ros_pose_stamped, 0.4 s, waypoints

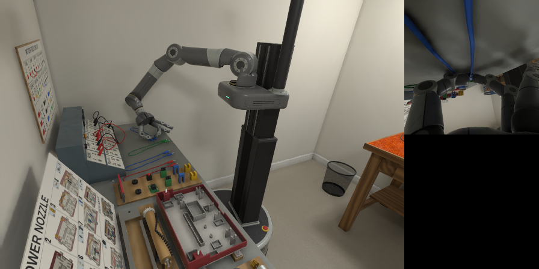R 507 -184 9, -40 56 -72, -88 -45 14, 5, tips 0 -16 157, 30 120 161, 0 12 160, -30 122 159. Base. Camera 570 1034 609, -26 -87 -43, -96 26 6
pose: {position: {x: 0.5070, y: -0.1838, z: 0.0093}, orientation: {x: -0.779, y: 0.505, z: 0.346, w: 0.134}}
gripper: {position: 0.0048}
thumb: {thumb_x: 0.0000, thumb_y: -0.0164, thumb_z: 0.1566}
index: {index_x: 0.0303, index_y: 0.1200, index_z: 0.1612}
middle: {middle_x: 0.0000, middle_y: 0.0116, middle_z: 0.1604}
ring: {ring_x: -0.0303, ring_y: 0.1217, ring_z: 0.1594}
base: {forward: 0.0000, left: 0.0000, turn_left: 0.000}

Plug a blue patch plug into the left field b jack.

pose: {position: {x: 0.5039, y: -0.1819, z: 0.0183}, orientation: {x: -0.778, y: 0.505, z: 0.350, w: 0.128}}
gripper: {position: 0.0000}
thumb: {thumb_x: 0.0000, thumb_y: -0.0138, thumb_z: 0.1564}
index: {index_x: 0.0303, index_y: 0.1122, index_z: 0.1673}
middle: {middle_x: 0.0000, middle_y: 0.0072, middle_z: 0.1579}
ring: {ring_x: -0.0303, ring_y: 0.1103, ring_z: 0.1684}
